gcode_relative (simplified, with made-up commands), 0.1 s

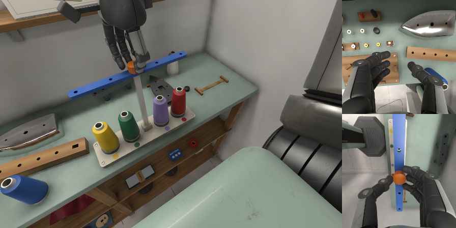R 423 -135 283, 1 1 -100, 100 9 1, 26, tips 0 -21 145, 23 15 145, 0 23 147, -23 14 145. L 491 363 152, 29 -4 -96, -14 -99 0, 39, tips 0 29 145, 23 -28 146, 0 -28 146, -23 -28 147. Base. Camera 117 -40 482, 53 -34 -78, -54 -84 0

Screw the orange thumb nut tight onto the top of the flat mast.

T1 G91 G1 X-0.7 Y-0.5 Z-0.6 A-0.2 B-0.4 C12.1 S30.1
T1 M100 (thumb) 0.0 -1.3 0.1
T1 M100 (index) 0.0 2.2 0.0
T1 M100 (middle) 0.0 2.3 0.1
T1 M100 (ring) 0.0 2.7 0.0
T2 G91 G1 X0.0 Y0.0 Z0.0 A0.0 B0.0 C0.0 S40.1
